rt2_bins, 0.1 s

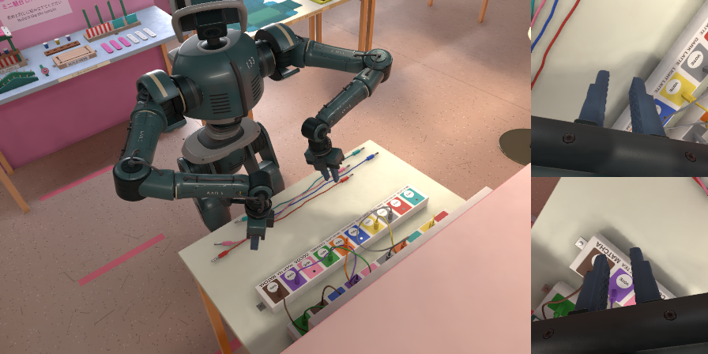R 451 -192 181, -8 -15 -99, -80 60 -3, 23. L 376 158 152, 12 22 -97, 91 37 19, 23. Base. Camera 1120 -528 1119, -63 37 -68, 58 81 -9

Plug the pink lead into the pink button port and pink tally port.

0 108 132 122 116 138 128 202 112 143 124 143 135 121 202 128 128 128
